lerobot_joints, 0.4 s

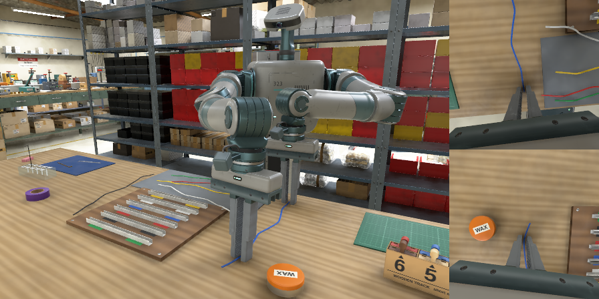R joints 83 17 -62 30 -120 94 -125, 841 -328 10, 5 -5 -100, -72 -69 0, 13. L joints 84 -6 -83 72 -99 95 41, 606 -156 9, 0 0 -100, -58 -81 0, 13. Torso joints 615. Camera 1369 -421 350, -96 11 -25, 12 99 -1
{"right_j1.pos": 82.7, "right_j2.pos": 17.1, "right_j3.pos": -61.5, "right_j4.pos": 29.6, "right_j5.pos": -120.1, "right_j6.pos": 94.0, "right_j7.pos": -124.8, "right_grip.pos": 10, "left_j1.pos": 83.5, "left_j2.pos": -5.7, "left_j3.pos": -82.7, "left_j4.pos": 71.7, "left_j5.pos": -98.9, "left_j6.pos": 95.3, "left_j7.pos": 40.8, "left_grip.pos": 10, "t1.pos": 614.9}

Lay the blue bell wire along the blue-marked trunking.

{"right_j1.pos": 82.7, "right_j2.pos": 16.9, "right_j3.pos": -61.5, "right_j4.pos": 29.2, "right_j5.pos": -120.0, "right_j6.pos": 94.0, "right_j7.pos": -125.0, "right_grip.pos": 4, "left_j1.pos": 83.4, "left_j2.pos": -5.9, "left_j3.pos": -82.8, "left_j4.pos": 71.5, "left_j5.pos": -99.0, "left_j6.pos": 95.2, "left_j7.pos": 40.7, "left_grip.pos": 5, "t1.pos": 614.7}
